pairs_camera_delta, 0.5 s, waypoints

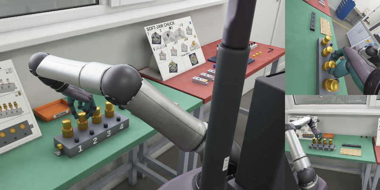R -217 70 1072, -3 89 45, 96 -11 27, 21, tips 14 28 124, 24 64 125, 7 64 126, -10 43 56, -22 42 50. Base. Camera 644, 2 -90 -44

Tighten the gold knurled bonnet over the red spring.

position x=+1 y=+0 z=+0 rotation rx=-0.9 ry=+10.6 rz=+4.8 grip=-14 thumb thumb_x=+3 thumb_y=+11 thumb_z=-3 index index_x=-1 index_y=-5 index_z=-1 middle middle_x=-1 middle_y=-6 middle_z=-2 ring ring_x=+0 ring_y=-1 ring_z=+0 little little_x=+0 little_y=+0 little_z=+0 | base forward=+0 left=+0 turn_left=-0.1
